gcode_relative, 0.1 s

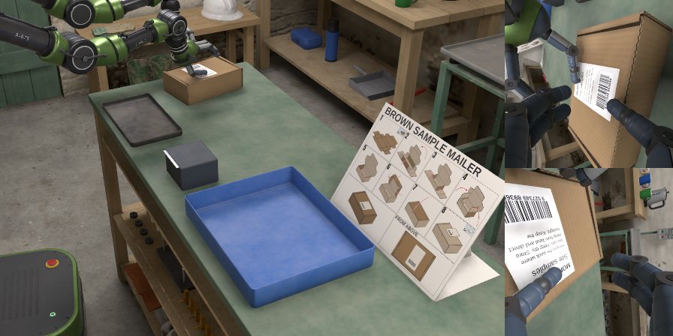R 780 188 972, 74 41 -53, 53 11 84, 55, tips 0 -39 146, 12 33 147, -12 33 147. L 726 287 971, 23 -82 -53, -25 47 -85, 39, tips 0 29 145, 12 -28 147, -12 -27 147. Base. Camera 401 -1859 1878, 21 81 -54, 97 -25 0

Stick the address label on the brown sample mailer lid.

T1 G91 G1 X-5.1 Y11.3 Z1.0 A0.0 B0.0 C-0.5 S66.0
T1 M100 (thumb) 0.0 0.5 1.1
T2 G91 G1 X-9.1 Y13.7 Z9.4 A-0.9 B-1.7 C2.1 S80.9
T2 M100 (thumb) 0.0 8.6 0.1
T2 M100 (index) 0.0 -8.4 0.1
T2 M100 (middle) 0.0 -8.4 0.1
